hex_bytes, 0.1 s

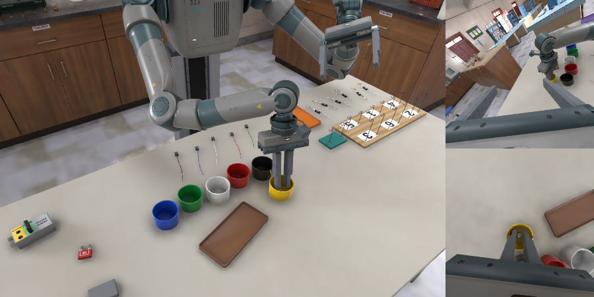R 172 657 617, 7 97 -24, -96 0 -28, 18. L 351 394 806, -19 37 -91, -84 42 34, 128. Camera 699, 0 65 76, 100 0 0

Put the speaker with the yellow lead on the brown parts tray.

7F6801836800800800DC0800800800800800800000
